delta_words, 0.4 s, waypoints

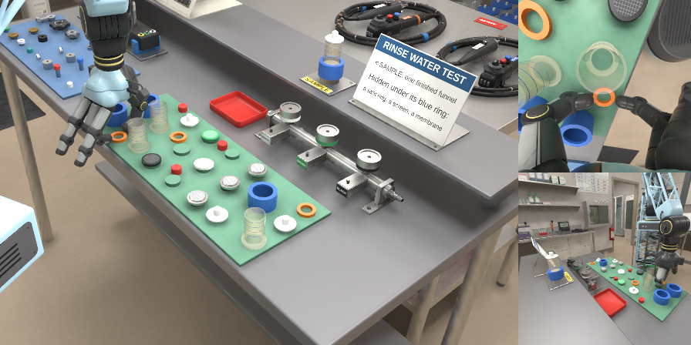R -288 761 1122, -1 100 -1, -62 -1 -79, 34, tips 0 -30 158, 30 125 157, 0 27 160, -30 125 157. Camera 1626, 2 60 80, 100 -4 0

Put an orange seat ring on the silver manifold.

R near 1 close 20t500503499i500493506m500494498r500493506
